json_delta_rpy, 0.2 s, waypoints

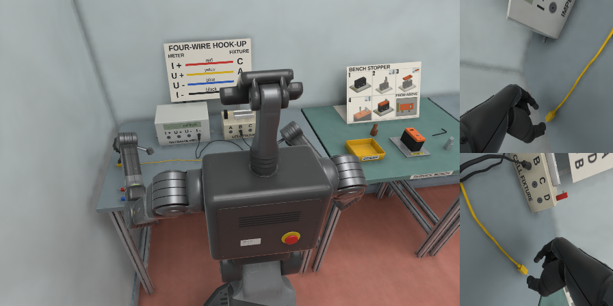R 515 -276 50, 8 -50 -86, 99 16 0, 18, tips 15 24 124, 15 70 125, 7 43 74, -10 40 66, -21 39 59. L 545 523 50, 2 53 -85, -100 3 0, 17, tips 15 -24 124, 15 -70 126, 6 -43 74, -10 -40 66, -21 -39 59. Base. Camera -481 127 892, 76 -8 -65, -12 -99 -2

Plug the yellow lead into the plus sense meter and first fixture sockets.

{"right": {"position": {"x": -0.7, "y": 0.7, "z": -23.0}, "rotation": {"roll": 0.5, "pitch": 0.0, "yaw": 4.0}, "thumb": {"thumb_x": 0.2, "thumb_y": 0.9, "thumb_z": 0.0}, "index": {"index_x": -0.1, "index_y": 0.1, "index_z": 0.0}, "middle": {"middle_x": 0.0, "middle_y": 0.1, "middle_z": 0.2}, "ring": {"ring_x": -0.1, "ring_y": -0.1, "ring_z": 0.0}, "little": {"little_x": -0.5, "little_y": 0.0, "little_z": -0.7}}, "left": {"position": {"x": -0.2, "y": -0.5, "z": -22.3}, "rotation": {"roll": 0.1, "pitch": 0.0, "yaw": 0.0}, "thumb": {"thumb_x": 0.2, "thumb_y": -0.7, "thumb_z": 0.0}, "index": {"index_x": -0.3, "index_y": 0.5, "index_z": -0.1}, "middle": {"middle_x": -0.2, "middle_y": -0.6, "middle_z": -0.1}, "little": {"little_x": 0.2, "little_y": 0.0, "little_z": 0.1}}, "base": {"forward": -0.1, "left": 0.0, "turn_left": 0.0}}
